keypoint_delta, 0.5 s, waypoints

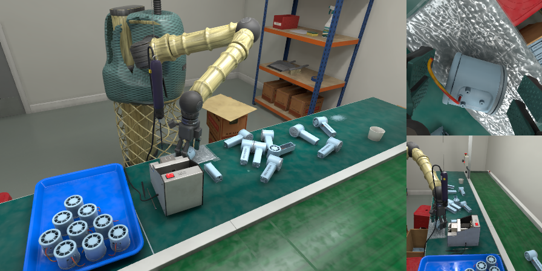R -50 630 897, -6 100 3, 45 0 89, 90. Camera 672, 1 52 85, 100 -2 0

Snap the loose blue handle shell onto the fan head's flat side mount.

R543514478425477537425479537
